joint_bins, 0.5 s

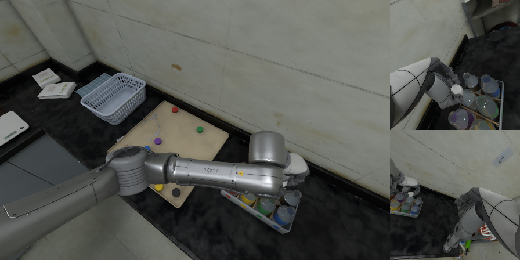R joints 81 56 -44 100 -113 96 -126, 631 -152 1206, 0 0 -100, 100 0 0, 104, tips 9 -10 133, 25 112 135, 7 113 135, -11 113 131. L joints 54 26 -43 79 40 -66 26, 789 81 917, 1 -3 -100, -91 42 -2, 25, tips 15 -27 134, 26 -67 135, 7 -71 135, -11 -47 60. Torso joints 745. Base. Camera 451 71 1470, 33 50 -80, 81 -58 -3

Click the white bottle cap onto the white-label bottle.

128 128 128 128 128 128 128 255 128 128 128 128 128 128 128 128 128 128 128 128 127 129 128 129 128 128 128 26 128 128 128 128 128 128 128 128 128 128 128 128 128 128 128 128
